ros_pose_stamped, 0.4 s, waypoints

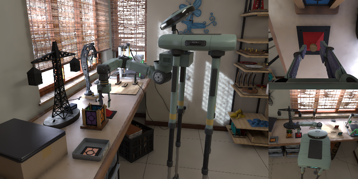R 543 302 856, 0 0 -100, 98 20 0, 42. Base. Camera -182 1475 1370, 38 -88 -29, -92 -39 -1
pose: {position: {x: 0.5428, y: 0.3024, z: 0.8558}, orientation: {x: -0.633, y: -0.774, z: 0.000, w: 0.001}}
gripper: {position: 0.0420}
base: {forward: 0.0000, left: 0.0000, turn_left: 0.000}

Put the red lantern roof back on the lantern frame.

pose: {position: {x: 0.5428, y: 0.3024, z: 0.8458}, orientation: {x: -0.633, y: -0.774, z: 0.000, w: 0.000}}
base: {forward: -0.0002, left: 0.0000, turn_left: 0.000}
